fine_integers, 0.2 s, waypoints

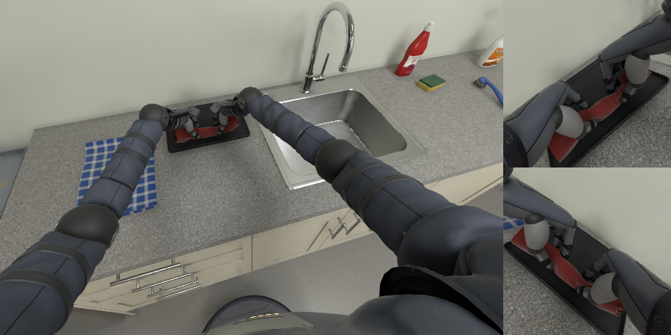R 732 -44 34, 0 27 -96, 95 30 8, 3, tips 17 32 125, 22 53 126, 4 48 126, -13 47 122, -28 50 109. L 728 32 36, 2 -27 -96, -97 21 -8, 6, tips 16 -31 125, 21 -54 126, 4 -49 125, -13 -46 121, -28 -90 109. Base. Head -14 54. Camera 122 -17 616, 57 -14 -81, -24 -97 0
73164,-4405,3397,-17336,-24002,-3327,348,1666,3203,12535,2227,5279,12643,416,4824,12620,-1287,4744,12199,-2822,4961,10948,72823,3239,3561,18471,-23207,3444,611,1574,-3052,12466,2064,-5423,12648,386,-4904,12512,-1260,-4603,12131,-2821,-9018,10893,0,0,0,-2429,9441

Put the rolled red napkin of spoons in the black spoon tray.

74424,-4412,2672,-17369,-24025,-3296,0,1566,4703,12135,2007,4316,12347,451,4379,12397,-1278,4729,12179,-2793,4909,10929,74095,3240,2938,18501,-23259,3524,0,1592,-4349,12125,1984,-4348,12261,414,-4631,12396,-1260,-4594,12127,-2781,-9033,10899,4,0,-1,-2416,9439
